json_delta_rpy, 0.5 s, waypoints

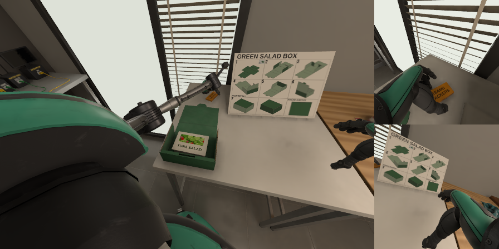R 521 -119 1013, 22 28 -94, 95 13 27, 96, tips 15 -18 119, 21 112 121, 4 113 122, -12 113 119, -28 110 98. L 707 407 910, 60 -9 -80, -16 -99 0, 51, tips 15 -1 124, 15 -92 126, 6 -44 74, -10 -41 66, -22 -39 60. Base. Head 41 42. Camera 101 55 1334, 49 49 -72, 66 -75 -6

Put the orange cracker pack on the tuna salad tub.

{"right": {"thumb": {"thumb_x": 0.1, "thumb_y": -0.3, "thumb_z": -0.1}, "index": {"index_x": 0.0, "index_y": 0.6, "index_z": -0.6}, "middle": {"middle_x": 0.0, "middle_y": 0.2, "middle_z": 0.0}, "ring": {"ring_x": 0.1, "ring_y": -0.5, "ring_z": 0.4}, "little": {"little_x": 0.0, "little_y": 0.2, "little_z": 0.3}}, "left": {"position": {"x": 0.7, "y": -0.2, "z": -35.2}, "thumb": {"thumb_x": 0.0, "thumb_y": 0.1, "thumb_z": 0.0}, "index": {"index_x": 0.0, "index_y": 0.3, "index_z": -0.3}, "middle": {"middle_x": 0.0, "middle_y": -0.1, "middle_z": 0.0}, "ring": {"ring_x": 0.0, "ring_y": -0.1, "ring_z": 0.0}, "little": {"little_x": 0.2, "little_y": -0.1, "little_z": 0.0}}, "base": {"forward": 0.3, "left": -0.1, "turn_left": 0.0}}
